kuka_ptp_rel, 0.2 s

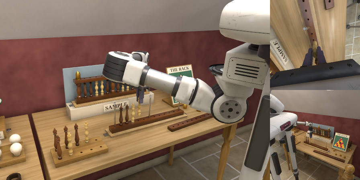R joints -30 104 96 103 78 81 41, 704 -186 162, 0 0 -100, -92 39 0, 16. Torso joints 633. Base. Camera 81 684 635, 56 -74 -36, -79 -61 3

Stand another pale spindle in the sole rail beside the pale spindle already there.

PTP_REL {A1 0.94, A2 -0.78, A3 0.98, A4 -1.04, A5 0.80, A6 -0.57, A7 0.15}
GRIP(0.1)
